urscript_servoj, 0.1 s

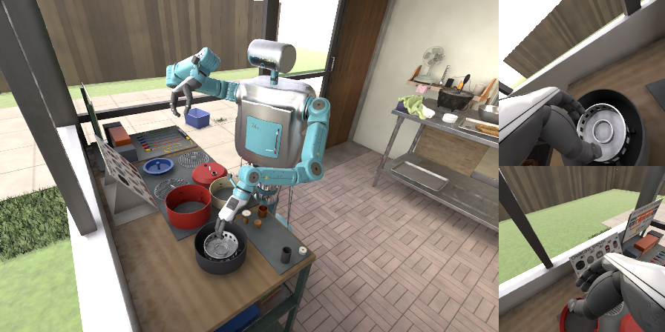R joints 114 33 -71 106 71 -115 157, 518 -157 492, 56 39 -73, 24 -92 -31, 26, tips 15 26 124, 21 67 125, 4 67 125. L joints 56 16 -45 76 24 -73 41, 628 121 134, 1 -9 -100, -100 -2 0, 62, tips 15 -8 125, 21 -85 126, 4 -85 126. Torso joints 349. Base. Camera 1152 496 832, -73 -40 -55, -51 86 5
servoj([1.9881, 0.5774, -1.2441, 1.8554, 1.2411, -2.0069, 2.7469]) # right
rq_move(187) # right
set_thumb([0.015, 0.026, 0.124]) # right
set_index([0.021, 0.067, 0.125]) # right
set_middle([0.004, 0.067, 0.125]) # right
servoj([0.9700, 0.2854, -0.7914, 1.3337, 0.4216, -1.2695, 0.7228]) # left
rq_move(90) # left
set_thumb([0.015, -0.008, 0.125]) # left
set_index([0.021, -0.085, 0.126]) # left
set_middle([0.004, -0.085, 0.126]) # left
set_torso([0.349])
set_base([0.000, 0.000, 0.0000])

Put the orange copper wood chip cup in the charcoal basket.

servoj([1.9887, 0.5770, -1.2440, 1.8555, 1.2412, -2.0079, 2.7473]) # right
rq_move(185) # right
set_middle([0.004, 0.068, 0.125]) # right
servoj([0.8255, 0.4110, -0.7148, 1.6441, 0.4521, -1.3618, 0.8371]) # left
rq_move(89) # left
set_index([0.021, -0.086, 0.126]) # left
